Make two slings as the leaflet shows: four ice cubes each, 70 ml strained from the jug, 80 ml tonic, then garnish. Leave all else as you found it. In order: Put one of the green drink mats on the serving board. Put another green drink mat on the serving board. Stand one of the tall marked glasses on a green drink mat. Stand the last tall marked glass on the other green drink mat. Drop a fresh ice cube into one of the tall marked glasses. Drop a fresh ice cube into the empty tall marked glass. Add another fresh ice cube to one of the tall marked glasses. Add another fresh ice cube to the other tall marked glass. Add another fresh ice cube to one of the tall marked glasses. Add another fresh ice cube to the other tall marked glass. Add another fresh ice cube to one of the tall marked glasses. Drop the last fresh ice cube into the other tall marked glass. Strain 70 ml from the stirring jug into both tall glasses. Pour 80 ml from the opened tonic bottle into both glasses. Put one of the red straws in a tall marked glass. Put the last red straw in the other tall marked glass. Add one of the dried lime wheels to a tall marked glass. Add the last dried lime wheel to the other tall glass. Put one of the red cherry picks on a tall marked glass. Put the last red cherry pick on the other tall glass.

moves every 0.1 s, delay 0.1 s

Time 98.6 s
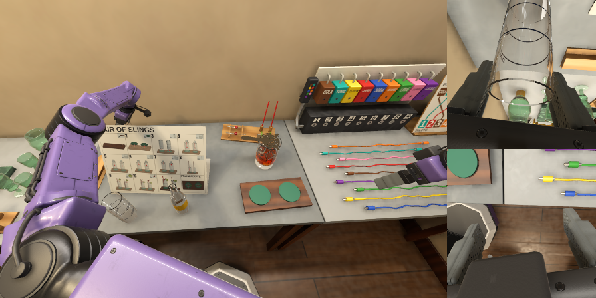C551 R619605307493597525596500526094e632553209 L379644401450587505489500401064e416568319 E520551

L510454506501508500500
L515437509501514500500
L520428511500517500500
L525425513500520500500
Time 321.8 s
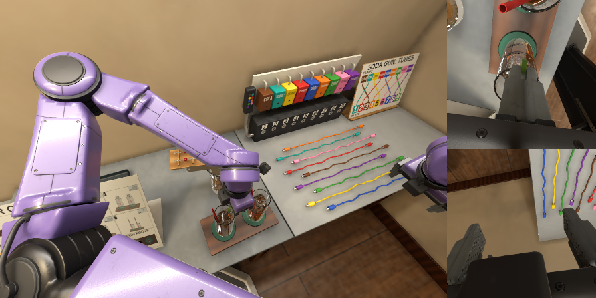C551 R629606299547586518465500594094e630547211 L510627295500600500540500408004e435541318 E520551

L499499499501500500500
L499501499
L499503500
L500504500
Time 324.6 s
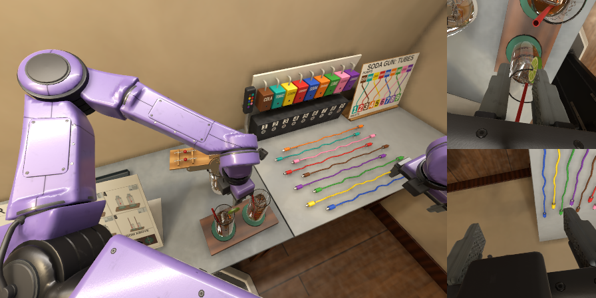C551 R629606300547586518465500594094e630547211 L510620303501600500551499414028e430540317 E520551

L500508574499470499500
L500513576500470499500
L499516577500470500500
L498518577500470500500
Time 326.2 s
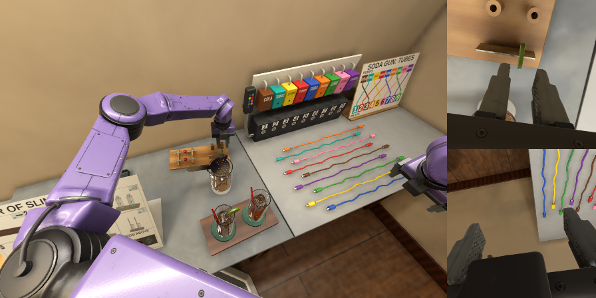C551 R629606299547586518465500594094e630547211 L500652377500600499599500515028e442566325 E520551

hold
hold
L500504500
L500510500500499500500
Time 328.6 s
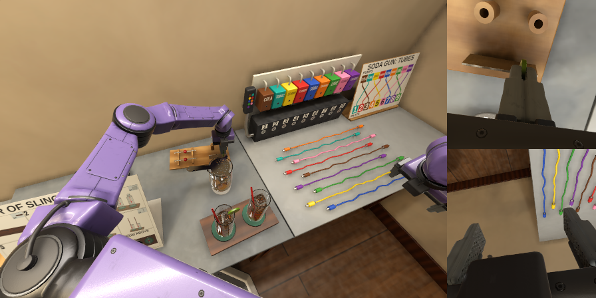C551 R629606299547586518465500594094e630547211 L501663377500600500599500517004e445572326 E520551

L512443485500516500500
L518435478500523500500
L522432472499528500500
L525437465499531500500
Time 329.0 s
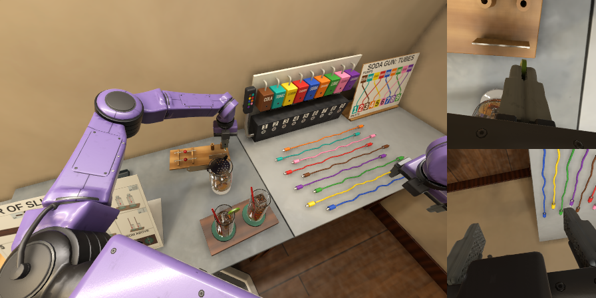C551 R629606299547586518465500594094e630547211 L504645373500600501600500502004e441561325 E520551

L529446458499532500500
L533461448499532500500
L538473440499532500500
L540484434500532500500
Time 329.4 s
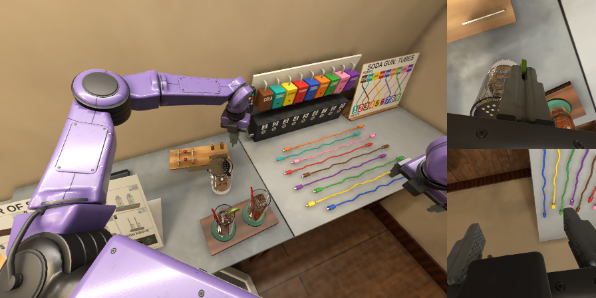C551 R629606299547586518465500594094e630547211 L513626360501600501594500466004e441550322 E520551

L542489431500533500500
L540494429500532500500
L538498428499532500500
L533504428499531500500
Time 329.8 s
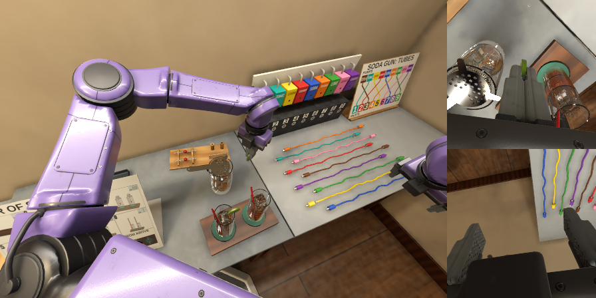C551 R629606299547586518465500594094e630547211 L529621334500600501571501430004e450544320 E520551

L527508432499529500500
L519509445500523500500
L512508461500517500500
L506505478
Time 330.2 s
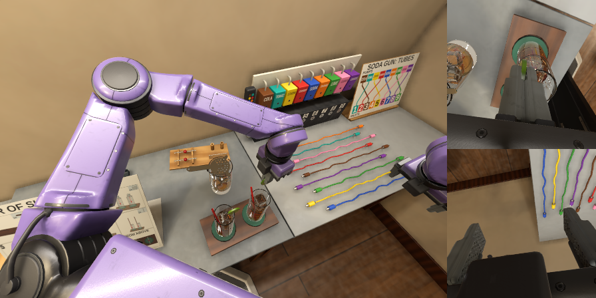C551 R629606299547586518465500594094e630547211 L537623314500600501547501412004e457544319 E520551

hold
L500501497499501499500
L500501500
hold
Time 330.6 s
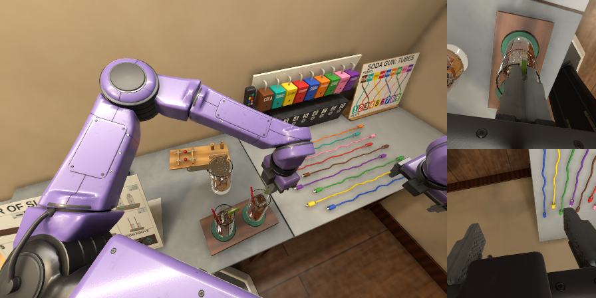C551 R629606299547586518465500594094e630547211 L539624308500600500540500408004e459544319 E520551

hold
hold
hold
L501501500
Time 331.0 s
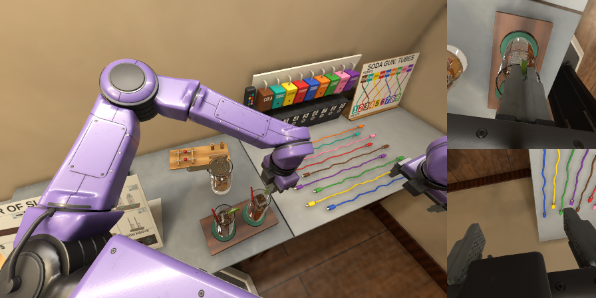C551 R629606299547586518465500594094e630547211 L539625309501600500540500408004e459545319 E520551

L502502500500500501500
L503504501
L503504501
L502505501
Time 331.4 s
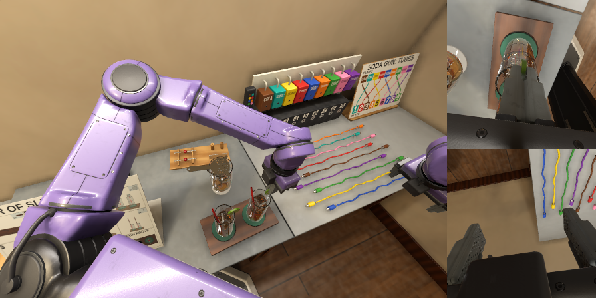C551 R629606299547586518465500594094e630547211 L540625309500600500540500408004e461545319 E520551

L501505500
L500506500
L500505500
L499500500
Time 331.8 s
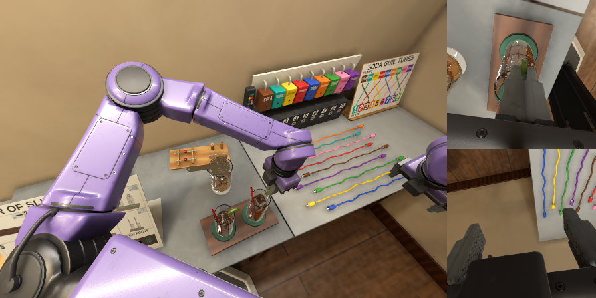C551 R629606299547586518465500594094e630547211 L541627309500600500540500408004e461546319 E520551

hold
hold
hold
hold
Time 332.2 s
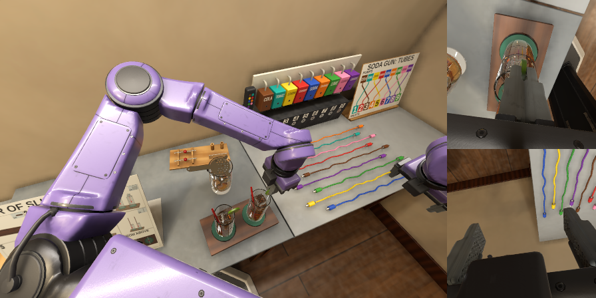C551 R629606299547587518465500594094e630547211 L540627309500600500540500408004e461546319 E520551

hold
L500500500
L500499500
hold
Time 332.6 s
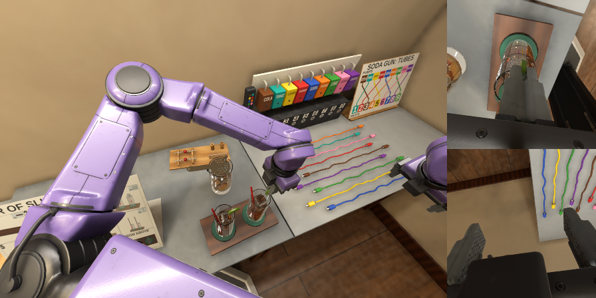C551 R629606299547586518465500594094e630547211 L540627309500600500540500408004e461546319 E520551

L499498500
L498498499
L498499499
L498501499
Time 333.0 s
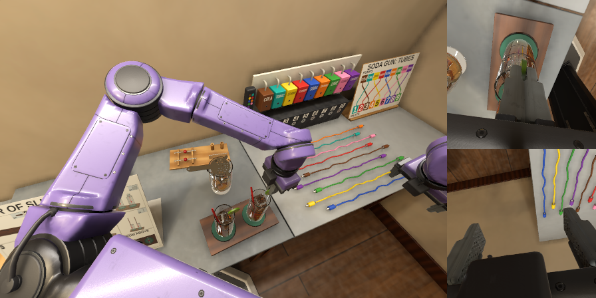C551 R629606299547586518465500594094e630547211 L540626309500600500540500408004e461545319 E520551

L498503499
L499505499
L499505500
L500504500
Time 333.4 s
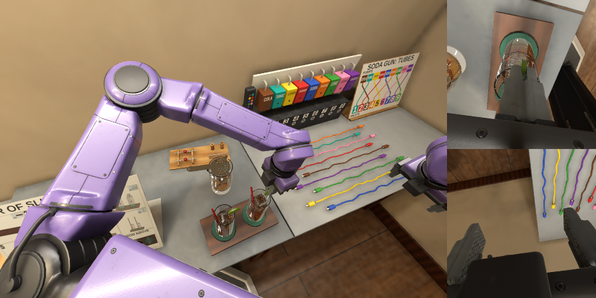C551 R629606299547586518465500594094e630547211 L540627308500600500540500408004e461546319 E520551

hold
hold
hold
L500501500
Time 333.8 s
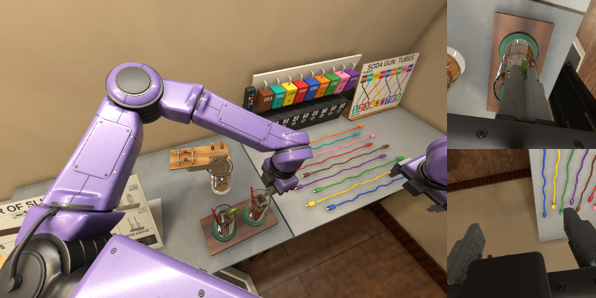C551 R629606299547586518465500594094e630547211 L540628308500600500540500408004e461546319 E520551

L499503500
L499507500
L499510499
L500510499
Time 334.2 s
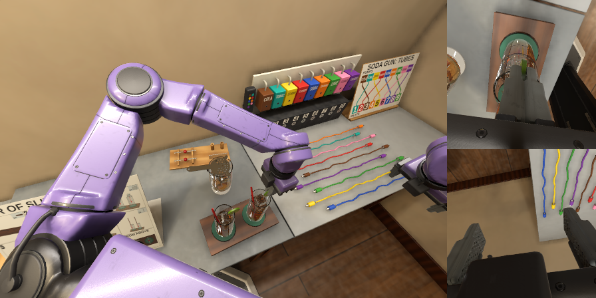C551 R629606299547586518465500594094e630547211 L540629309500600500540500408004e461547320 E520551

L500508500500500500514
hold
L500502500
hold
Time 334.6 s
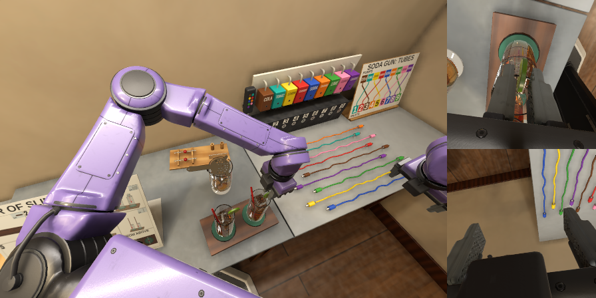C551 R629606299547586518465500594094e630547211 L539632308500600500540500408018e462548320 E520551

hold
hold
hold
hold
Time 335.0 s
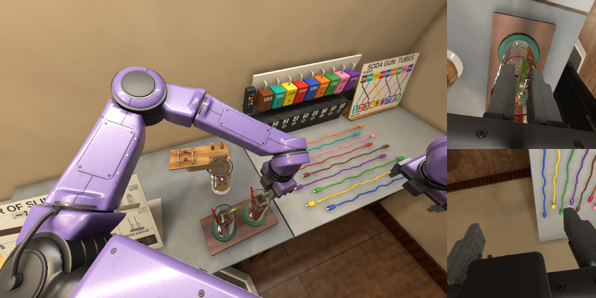C551 R629606299547586518465500594094e630547211 L540632308500600500540500408018e462548320 E520551

L500494500
L500487501
L499475505
L496466512500501500510
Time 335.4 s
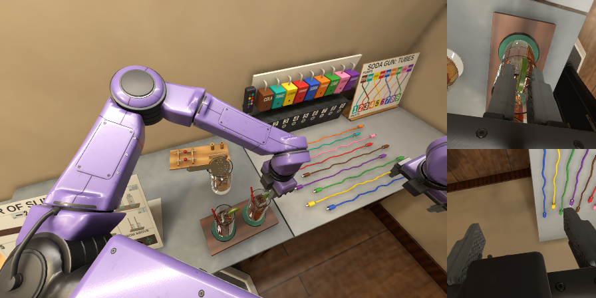C551 R629606299547586518465500594094e630547211 L540630308500600500540500408018e461547320 E520551

L489461526500502500500
L481462539500503500500
L469471547500503500500
L458483548500504500500
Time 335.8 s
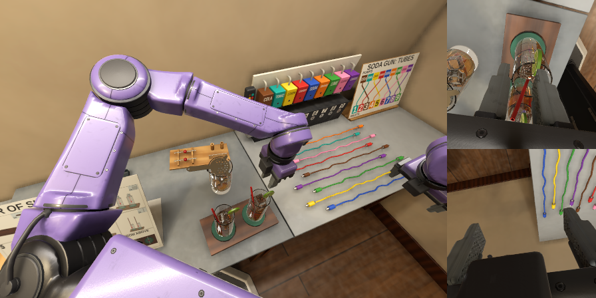C551 R629606299547586518465500594094e630547211 L536618316500600500538500408028e455542319 E520551

L447497545500504500500
L440506542500504500500
L435512540500504500500
L433514540500504500500
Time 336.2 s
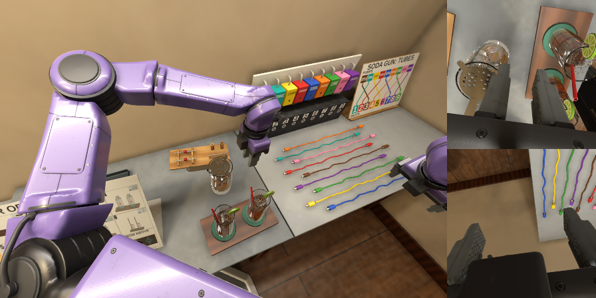C551 R629606299547587518465500594094e630547211 L520615331501600500534500406028e439541319 E520551

L432514540500504501500
L432514540500504501500
L433514539500504501500
L433515539500504501500
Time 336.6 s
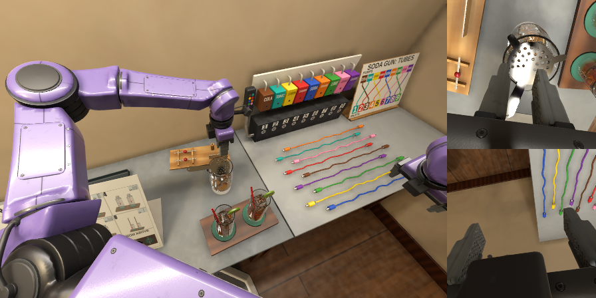C551 R629606299547587518465500594094e630547211 L498619345501600500529500404028e421545316 E520551

L433517538500504501500
L434520537500504501500
L437527532501504501500
L441535527501504501500
